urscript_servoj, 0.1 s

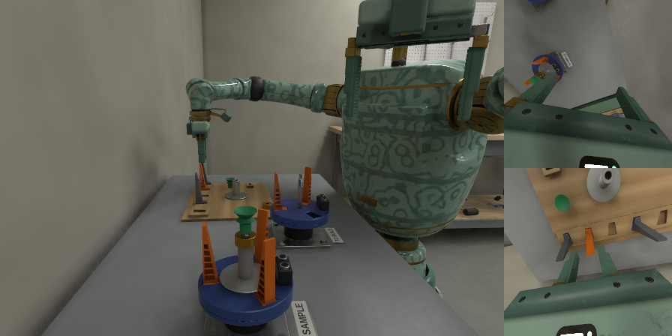R joints 113 51 -105 84 -114 105 -159, 556 -342 126, 0 -1 -100, 39 92 -1, 36. L joints 140 48 -113 77 161 -130 102, 525 354 313, 0 0 -100, -48 88 0, 110. Torso joints 277. Base. Camera 854 599 330, -44 -86 -24, -89 46 0
servoj([1.9788, 0.8931, -1.8344, 1.4681, -1.9979, 1.8309, -2.7671]) # right
rq_move(172) # right
servoj([2.4441, 0.8353, -1.9736, 1.3517, 2.8018, -2.2687, 1.7888]) # left
rq_move(0) # left
set_torso([0.277])
set_base([0.000, 0.000, 0.0000])

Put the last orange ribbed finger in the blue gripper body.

servoj([1.9632, 0.8815, -1.8325, 1.4494, -1.9964, 1.8171, -2.7662]) # right
servoj([2.4432, 0.8344, -1.9735, 1.3502, 2.8016, -2.2686, 1.7881]) # left
set_base([0.000, 0.000, 0.0001])
